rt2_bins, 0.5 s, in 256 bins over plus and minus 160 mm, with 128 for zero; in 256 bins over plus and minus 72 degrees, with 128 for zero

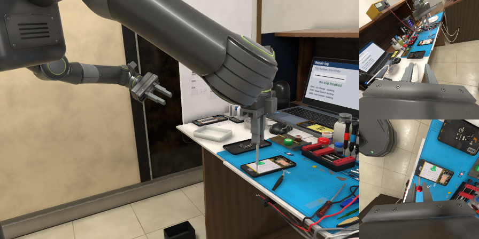R 367 -527 119, 0 -1 -100, 93 -36 0, 15. L 563 -173 169, -18 -91 -37, -77 37 -53, 30. Camera -392 -607 428, 88 35 -31, 35 -93 -7

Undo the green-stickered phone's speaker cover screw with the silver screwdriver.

0 127 131 128 128 128 226 255 128 128 128 128 128 128 186
